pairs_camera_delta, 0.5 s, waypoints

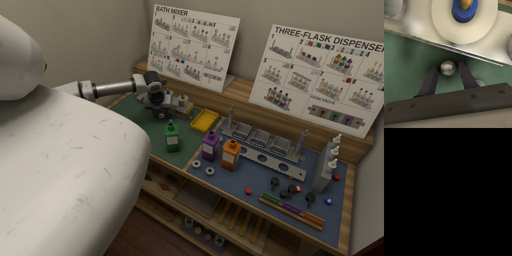R -142 -63 1008, 2 49 87, 100 2 -4, 44. Camera 676, -1 -72 -69

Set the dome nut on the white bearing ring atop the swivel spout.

position x=+0 y=+2 z=+5 rotation rx=+0.1 ry=+0.0 rz=+0.0 grip=-24
